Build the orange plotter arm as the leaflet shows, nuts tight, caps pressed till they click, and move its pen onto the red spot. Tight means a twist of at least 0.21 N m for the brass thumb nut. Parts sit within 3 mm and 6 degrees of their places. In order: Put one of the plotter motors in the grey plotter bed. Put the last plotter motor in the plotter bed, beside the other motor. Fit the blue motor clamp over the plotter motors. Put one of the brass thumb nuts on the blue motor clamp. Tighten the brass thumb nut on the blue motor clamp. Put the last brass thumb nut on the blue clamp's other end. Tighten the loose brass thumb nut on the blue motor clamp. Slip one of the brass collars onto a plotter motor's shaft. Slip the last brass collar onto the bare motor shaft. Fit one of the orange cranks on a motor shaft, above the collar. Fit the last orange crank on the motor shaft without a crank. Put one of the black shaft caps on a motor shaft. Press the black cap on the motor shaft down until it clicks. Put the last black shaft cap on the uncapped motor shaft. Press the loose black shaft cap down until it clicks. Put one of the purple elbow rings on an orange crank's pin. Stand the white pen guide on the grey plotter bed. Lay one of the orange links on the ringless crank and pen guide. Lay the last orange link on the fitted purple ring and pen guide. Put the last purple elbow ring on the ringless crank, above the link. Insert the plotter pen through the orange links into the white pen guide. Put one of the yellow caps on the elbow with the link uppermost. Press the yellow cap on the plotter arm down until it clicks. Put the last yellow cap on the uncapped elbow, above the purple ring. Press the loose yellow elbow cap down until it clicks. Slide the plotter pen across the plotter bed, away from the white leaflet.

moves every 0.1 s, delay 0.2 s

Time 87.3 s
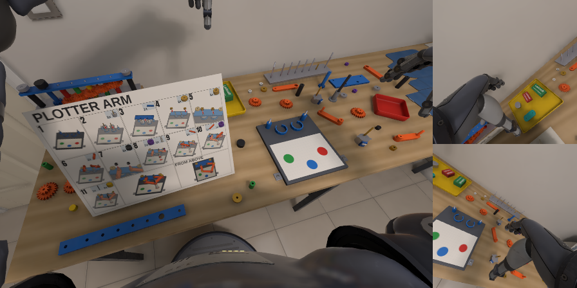C556 R607566327500600500487500599096t515488623i521606624m504606625r487607622l472604602e629516225 L493541368500600500514500401096t515512623i521394624m504394625r487393622l472396602e431517302

hold
R500497500 L500497500
R500491500e500491500 L500491500e500491500
R500483500e500482500 L500483499e499482500
R500477499e500478500 L499477499e500478500
R499474499e500479500 L499474500e501477499
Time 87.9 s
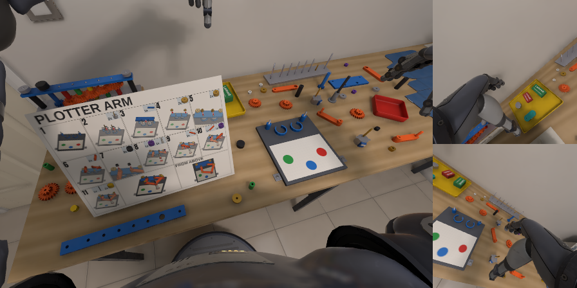C556 R607566327500600500487500599096t515488623i521606624m504606625r487607622l472604602e629516225 L493541368500600500514500401096t515512623i521394624m504394625r487393622l472396602e431517302

R500476500e500479500 L500476500e501478499
R500479500e500480500 L500479500e500479500
R500481500e500480500 L500481500e499480500
R500485500e500480500 L500485500e498483501
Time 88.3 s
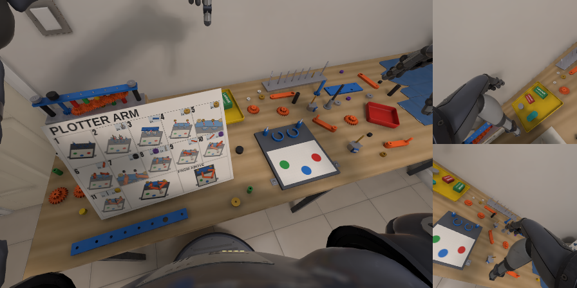C556 R607564327500600500487500599096t515488623i521606624m504606625r487607622l472604602e629518226 L493539368500600500513500401096t515512623i521394624m504394625r487393622l472396602e431517302

R500493500e500487500 Le498491501
L499499500
hold
hold
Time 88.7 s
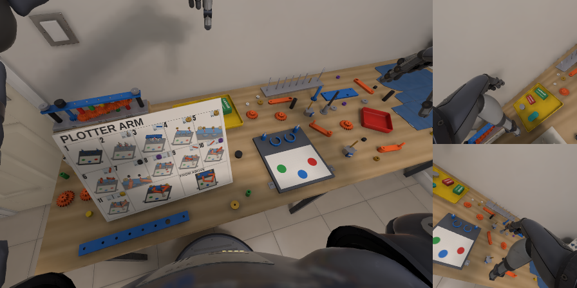C556 R607566327500600500487500599096t515488623i521606624m504606625r487607622l472604602e629516226 L493541368500600500514500401096t515512623i521394624m504394625r487393622l472396602e431517302

hold
hold
Li499500500m500505500r500501500
Li497500500m500529496r500518501l500505503
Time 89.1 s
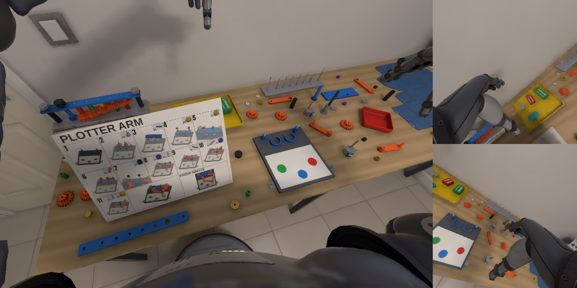C556 R607566327500600500487500599096t515488623i521606624m504606625r487607622l472604602e629516226 L493541368500600500514500401096t515512623i521394624m504394625r487393622l472396602e431517302

Li496500500m501553477r501547490l503533506
Li495500500m502552460r502562461l507560489
Lm502531456r502544450l507557460
Lm501511471r502518457l502529455
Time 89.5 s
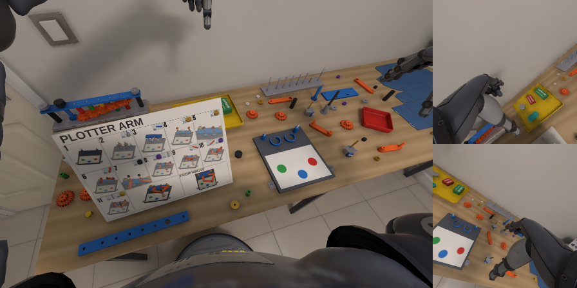C556 R607566327500600500487500599096t515488623i521606624m504606625r487607622l472604602e629516225 L493541368500600500514500401087t515512623i518394624m504425620r488415622l473406607e431517302

hold
L500500500l500499489
Lr500500498l501500495
B500500499
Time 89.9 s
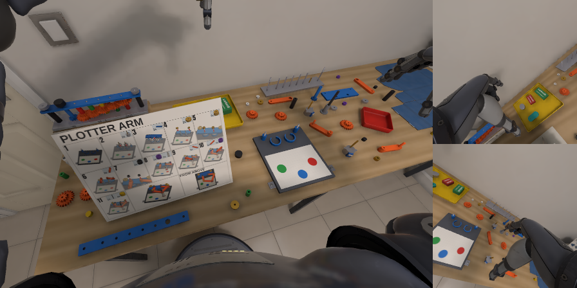C556 R607566327500600500487500599096t515488623i521606624m504606625r487607622l472604602e629516225 L493541368500600500514500401072t515512623i515395624m506457575r490460567l478460563e431517302

B500500495
B500500487
B500500479
R501500499 B500500471
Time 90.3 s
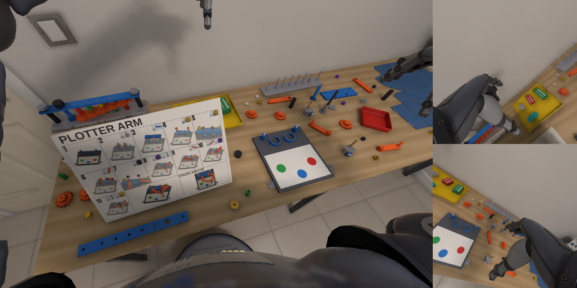C556 R607566327500600500487500599096t515488623i521606624m504606625r487607622l472604602e629516226 L493541368500600500514500401072t515512623i515395624m506457574r490460566l479461559e431517302

L502500499 B500500465
B500500458
B500500452
R500499499 L500499500 B500500446
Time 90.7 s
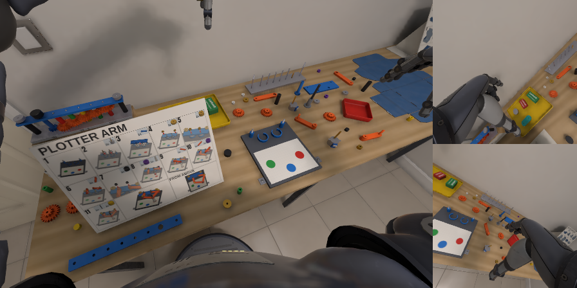C556 R607566327500600500487500599096t515488623i521606624m504606625r487607622l472604602e628516227 L493541368500600500514500401072t515512623i515395624m506457574r490460566l479461559e429517301

B500500441
R501500499 B500500436
L501500499 B500500432
B500500428
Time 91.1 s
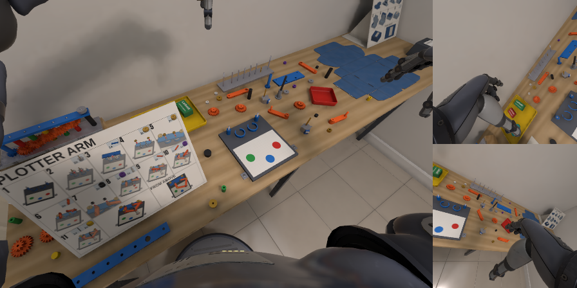C556 R607566327500600500487500599096t515488623i521606624m504606625r487607622l472604602e629516225 L493541368500600500514500401072t515512623i515395624m506457574r490460566l479461559e431517302

B500500425
B500500422
L500499500 B500500420
B500500419
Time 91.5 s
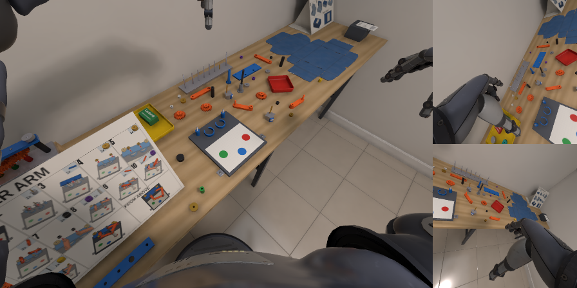C556 R607566327500600500487500599096t515488623i521606624m504606625r487607622l472604602e628516229 L494541368500600500514500401072t515512623i515395624m506457574r490460566l479461559e429517300

R500500499 B500500418
L500500499 B500500418
R500499499 B500500419
B500500421
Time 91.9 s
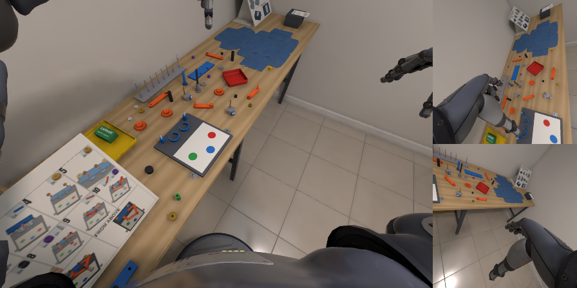C556 R607566327500600500487500599096t515488623i521606624m504606625r487607622l472604602e628516229 L494541368500600500514500401072t515512623i515395624m506457574r490460566l479461559e429517300

B500500424
B500500427
B500500430
B500500434
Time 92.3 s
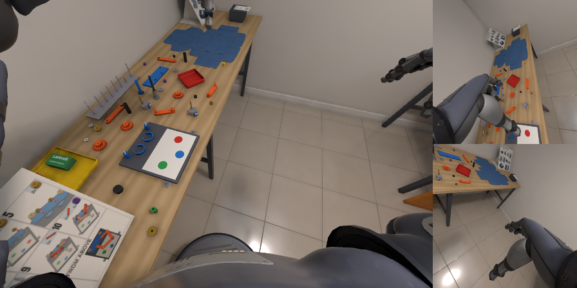C556 R607566327500600500487500599096t515488623i521606624m504606625r487607622l472604602e628516228 L494541368500600500514500401072t515512623i515395624m506457574r490460566l479461559e429517300

R499500500 B500500439
B500500444
L498500500 B500500450
B500500457
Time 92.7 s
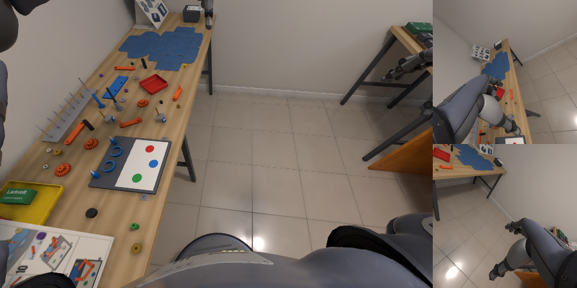C556 R607566327500600500487500599096t515488623i521606624m504606625r487607622l472604602e628516228 L494541368500600500514500401072t515512623i515395624m506457574r490460566l479461559e429517300

B500500464
R498499501 B500500470
B500500477
L498500500 B500500484
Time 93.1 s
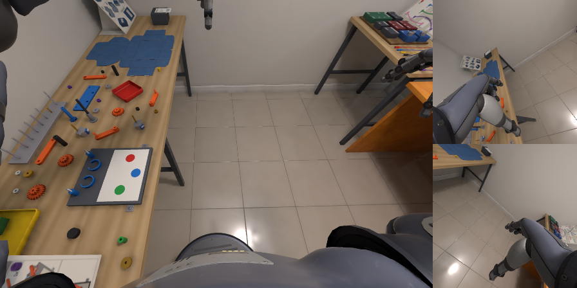C556 R607566327500600500487500599096t515488623i521606624m504606625r487607622l472604602e628516227 L493541368500600500514500401072t515512623i515395624m506457574r490460566l479461559e430517301

R499500500 B500500492
B504500498
B515500501
B529500501
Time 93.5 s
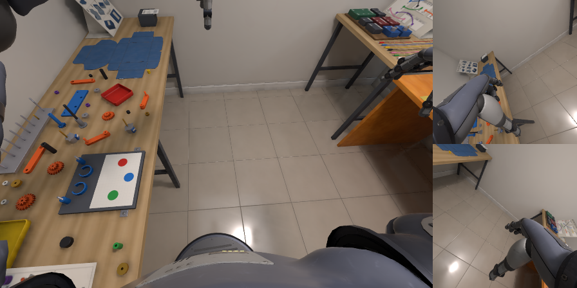C556 R607566327500600500487500599096t515488623i521606624m504606625r487607622l472604602e628516225 L493541368500600500514500401072t515512623i515395624m506457574r490460566l479461559e431517302

B542500500
B551500500
L499502504 B555500501
B553500501
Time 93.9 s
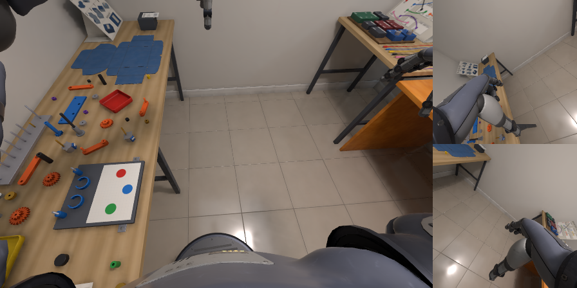C556 R607566327500600501487499599096t515488623i521606624m504606625r487607622l472604602e629516223 L493541368500600500514500401072t515512623i515395624m506457574r490460566l479461559e431517300

B547500500
B537500500
B523500500
B508500502
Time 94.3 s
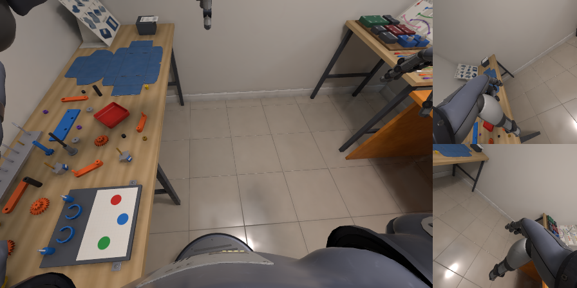C556 R607566327500600500487500599096t515488623i521606624m504606625r487607622l472604602e629516225 L493541368500600500514500401072t515512623i515395624m506457574r490460566l479461559e431517301

B500500511
B499500525
R498499499 L498499499 B500500540
R497501505 L496502504 B500500553
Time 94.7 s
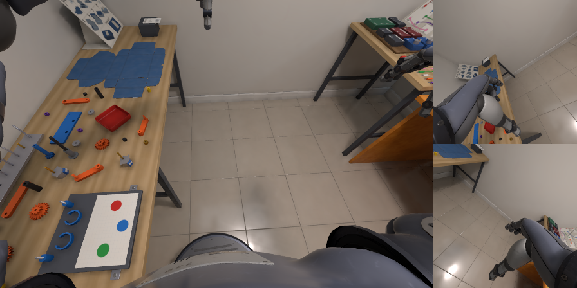C556 R607566327499600500487500599096t515488623i521606624m504606625r487607622l472604602e628516225 L493541368500600500513500401072t515512623i515395624m506457574r490460566l479461559e431517303

R497501505 B500500563
L498500500 B500500568
B500500569
R499499498 B499500567
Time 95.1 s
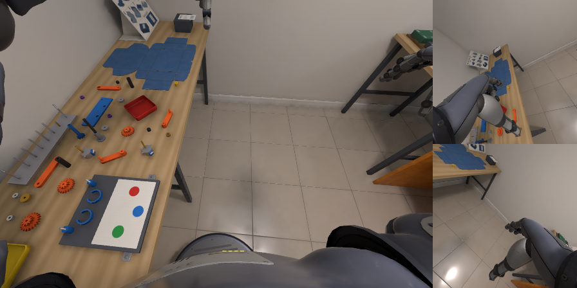C556 R607566327500600500487500599096t515488623i521606624m504606625r487607622l472604602e629516221 L493541368500600500514500401072t515512623i515395624m506457574r490460566l479461559e433517303

R500500500 L500500500 B499500561
B500500552
B501500540
R501500499 L501500499 B500500525
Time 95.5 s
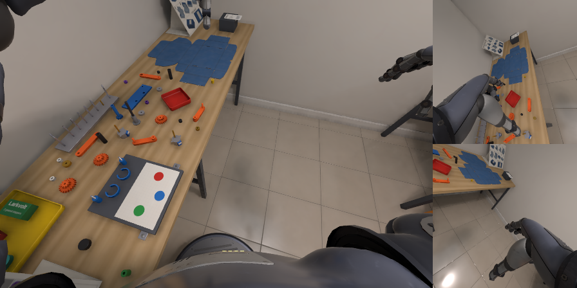C556 R607566328500600500487500599096t515488623i521606624m504606625r487607622l472604602e629516226 L493541368500600500514500401072t515512623i515395624m506457574r490460566l479461559e430517302

L502500499 B500500510
R502499497 L503499498
hold
hold
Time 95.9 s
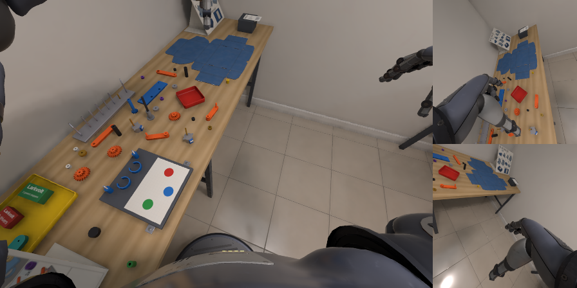C556 R607566328500600500487500599096t515488623i521606624m504606625r487607622l472604602e629516226 L493541368500600500513500401072t515512623i515395624m506457574r490460566l479461559e431517302

L499500501
hold
R500500500
hold
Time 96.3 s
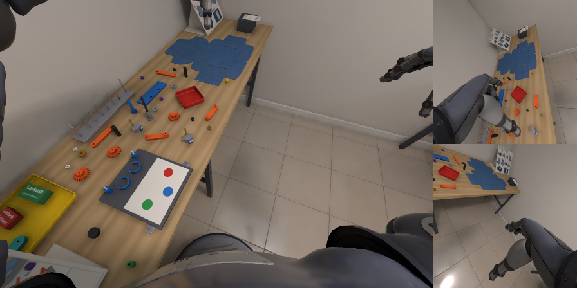C556 R607566327500600500487500599096t515488623i521606624m504606625r487607622l472604602e628516225 L493541368500600500514500401072t515512623i515395624m506457574r490460566l479461559e431517302

hold
hold
hold
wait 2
Le500494497
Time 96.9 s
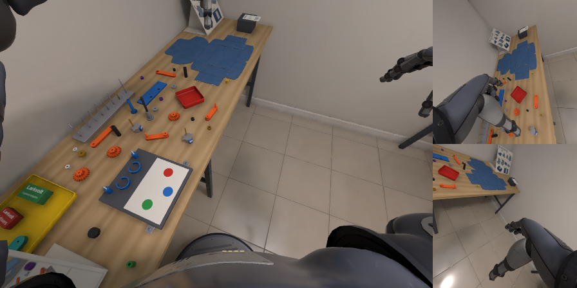C556 R607566327500600500487500599096t515488623i521606624m504606625r487607622l472604602e629516225 L493541368500600500514500401072t515512623i515395624m506457574r490460566l479461559e431517302

Le499484492
Le500478489
Le501477488
Le503477488
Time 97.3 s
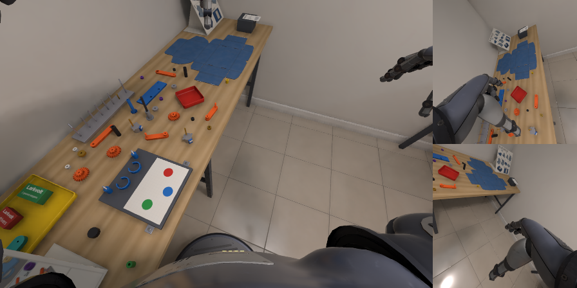C556 R607566327500600500487500599096t515488623i521606624m504606625r487607622l472604602e629516225 L493541368500600500514500401072t515512623i515395624m506457574r490460566l479461559e431513300

Le505478487
Le507479486
Le506484489
hold
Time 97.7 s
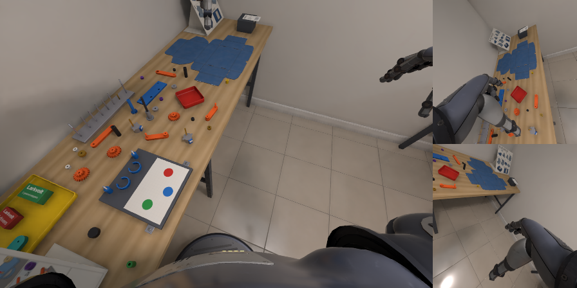C556 R607566327500600500487500599096t515488623i521606624m504606625r487607622l472604602e629516226 L493541368500600500514500401072t515512623i515395624m506457574r490460566l479461559e432504295

hold
hold
hold
hold
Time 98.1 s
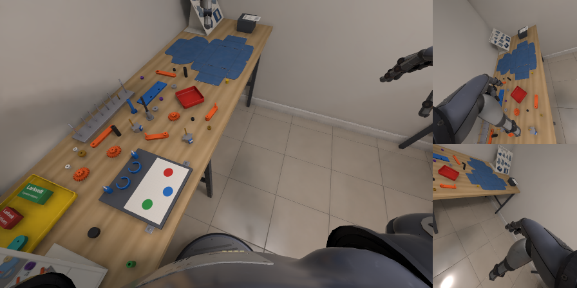C556 R607566327500600500487500599096t515488623i521606624m504606625r487607622l472604602e629516226 L493541368500600500514500401072t515512623i515395624m506457574r490460566l479461559e433499292

L498503499500497500500t500495502i500510502
L496509497500493500500t500488502i500517502
L492523495500487500500t500489501i500516501
L489536493500480500500t500488500i500511500
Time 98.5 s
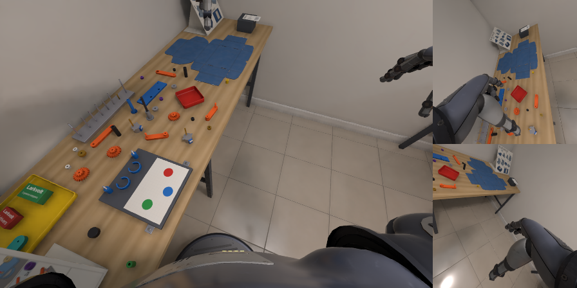C556 R607566327500600500487500599096t515488623i521606624m504606625r487607622l472604602e629516226 L493542368500600500517500401066t515510624i515400625m506457574r490460566l479461559e433499292

L487547491500476500500t500491500i500511500
L485553490500474500500t500489500i500505500
L485555490500473500500t500490500i500504500e511510509
L484555490500472500500t500496500i500505500e510519514
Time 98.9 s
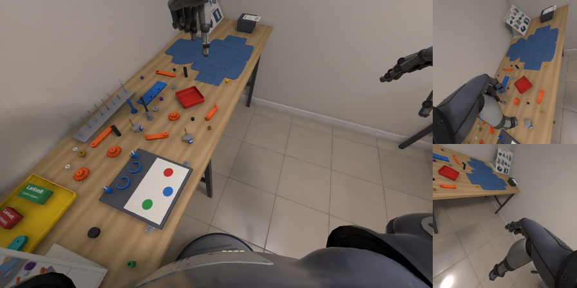C556 R607566327500600500487500599096t515488623i521606624m504606625r487607622l472604602e629516226 L488556365500600500542500409045t515496625i515416626m506457574r490460566l479461559e434501293

L485554490500472500500t501484498i502520497m500500497r500500498l500500498e506529518
L485555490499473500500t500501500i500502500m501500500r500500499l501500500e503536520
L484555490499473500500t499500500i500495500m500500501r500500501l500500501e502539519
L485555490500473501500t499505500r500500501l500500501e505539516
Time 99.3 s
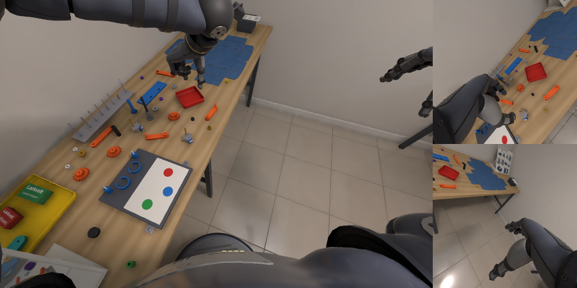C556 R607566327500600500487500599096t515488623i521606624m504606625r487607622l472604602e628516226 L481584360500600500579500439023t516482624i516430624m506457573r490460565l479461558e437509299

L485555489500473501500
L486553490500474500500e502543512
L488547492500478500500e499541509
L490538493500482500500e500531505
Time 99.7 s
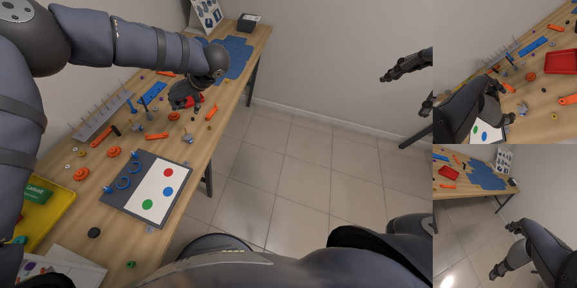C556 R607566327500600500487500599096t515488623i521606624m504606625r487607622l472604602e629516225 L474609355500600500597500476032t515486624i516421625m506457575r490460566l479461560e438527306

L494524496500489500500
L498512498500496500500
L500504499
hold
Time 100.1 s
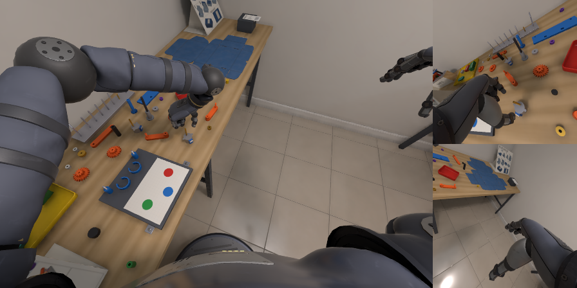C556 R607566327500600500487500599096t515488623i521606624m504606625r487607622l472604602e629516225 L471623353500600500600500498032t515486624i516421625m506457575r490460566l479461560e439541309

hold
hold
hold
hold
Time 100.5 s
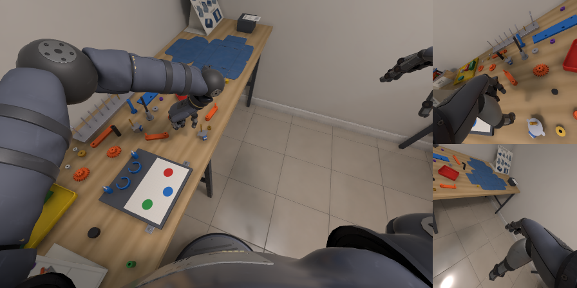C556 R607566327500600500487500599096t515488623i521606624m504606625r487607622l472604602e629516225 L470624353500600500600500499032t515486624i516421625m506457575r490460566l479461560e439541309

L504497501500503500500
L509495503500506500500e502502500
L520493506500513500500e506507501
L529494509500519500500e509512501
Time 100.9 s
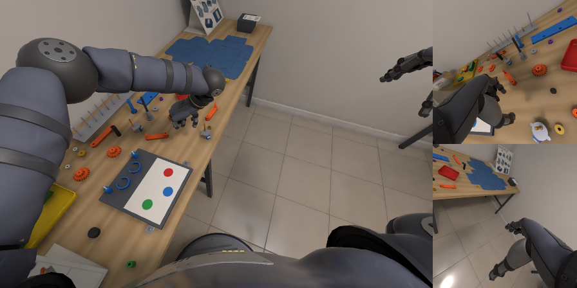C556 R607566327500600500487500599096t515488623i521606624m504606625r487607622l472604602e629516225 L471624353500600500600500497032t515486624i516421625m506457575r490460566l479461560e439541309

L529496509500519500500e510513501
L524501507500516500500e509514501
L514503505501510500500e504510500
L505503502e500508500
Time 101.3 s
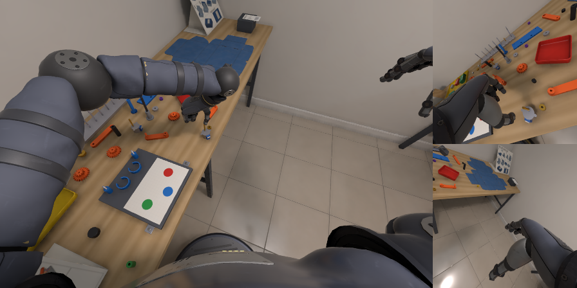C556 R607566327500600500487500599096t515488623i521606624m504606625r487607622l472604602e628517225 L483621357500600499595500470032t515486624i516421625m506457575r490460566l479461559e443546310

hold
hold
hold
L500500500
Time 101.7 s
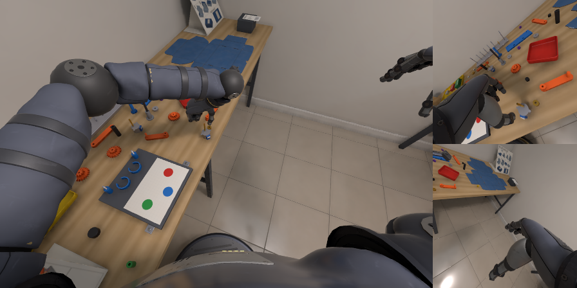C556 R607566327500600500487500599096t515488623i521606624m504606625r487607622l472604602e629516225 L486622357500600500593500465032t515486624i516421625m506457575r490460566l479461559e444549310

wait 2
L503502500
Re500500501 L507503501e506509500
L509504502500499499500e508511500
L507504501e506511500
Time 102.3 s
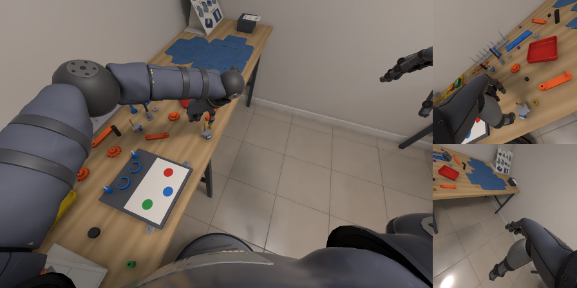C556 R607566327500600500487500599096t515488623i521606624m504606625r487607622l472604602e629516225 L487623358500600500594500465032t515486624i516421625m506457575r490460566l479461559e445549310

L504502501500499500500
hold
hold
hold
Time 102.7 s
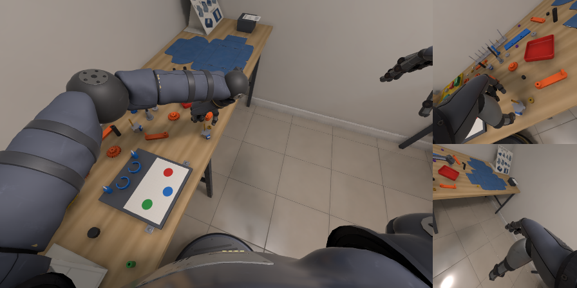C556 R607566327500600500487500599096t515488623i521606624m504606625r487607622l472604602e629517225 L489624358500600500594500466032t515486624i516421625m506457575r490460566l479461559e447554309

hold
L500504500
L500509500e500511499
L500515499e499520498
L499521499e499524497
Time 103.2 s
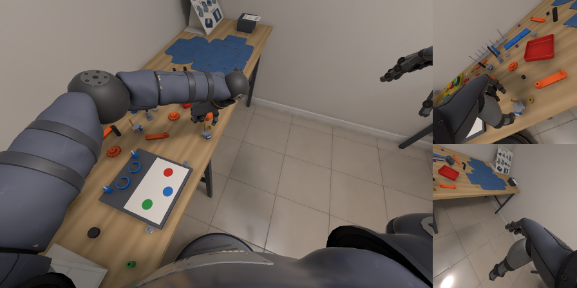C556 R607566327500600500487500599096t515488623i521606624m504606625r487607622l472604602e629517226 L489625358500600500594500466032t515486624i516421625m506457575r490460566l479461560e447554309

L499525500e501525496
L500525500501501500500e502524496
L501521500e502522495
L500516499e501521495
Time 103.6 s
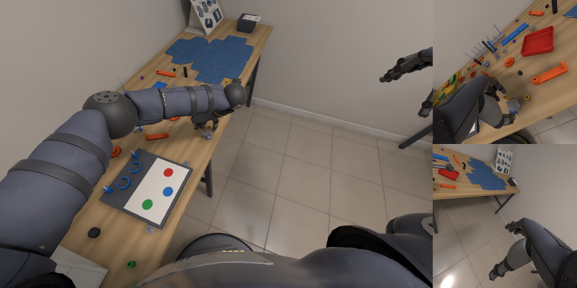C556 R607566327500600500487500599096t515488623i521606624m504606625r487607622l472604602e629517225 L489635358500600500594500466032t515486624i516421625m506457575r490460566l479461559e448564308

L499510499e501514497
L499506500e501508498
L500502500500500500500e501504499
hold
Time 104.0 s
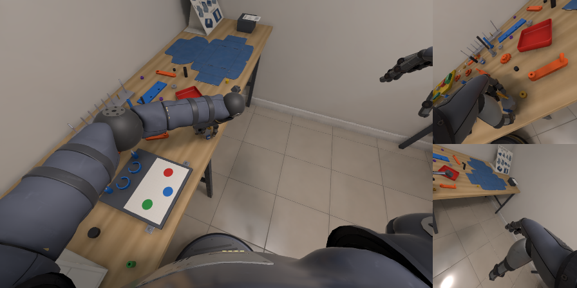C556 R607566327500600500487500599096t515488623i521606624m504606625r487607622l472604602e629517225 L489641358500600500594500465032t515486624i516421625m506457575r490460566l479461559e448573306

hold
hold
Lt500495500i499504500
Lt500494500i499505500
hold
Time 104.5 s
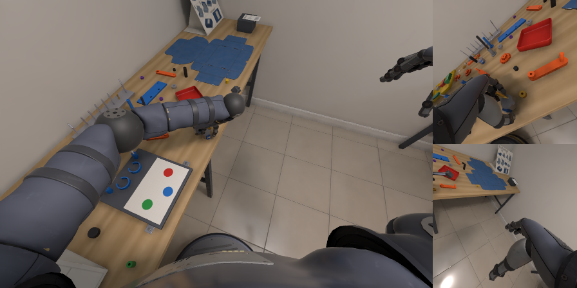C556 R607566327500600500487500599096t515488623i521606624m504606625r487607622l472604602e629517225 L489641358500600500594500465032t515486624i516421625m506457575r490460566l479461560e448573306

Lt500496500i500505500
Lt500497500i500505500
Lt500497500i500505500
Lt500497500i500505500
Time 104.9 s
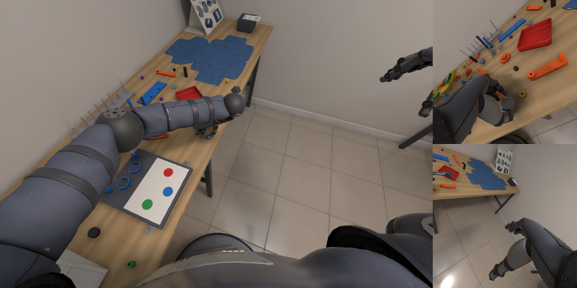C556 R607566327500600500487500599096t515488623i521606624m504606625r487607622l472604602e629517225 L489641358500600500594500465023t515480624i515427625m506457574r490460566l479461559e448573306

Lt500497500i500505500
L500500500t500496500i500501500
Li500505499m500500499
Lt500491498i501510497m500500497r500500497l500500498
